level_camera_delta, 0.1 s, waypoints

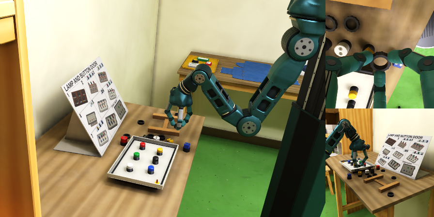R 117 601 1173, 0 100 0, 87 0 -49, 26, tips 0 -20 152, 19 11 152, -19 11 152. Base. Camera 696, 4 42 91, 100 -9 0

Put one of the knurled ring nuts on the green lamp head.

R500487500499501501485t500509497i490494495m511493495 B500500500
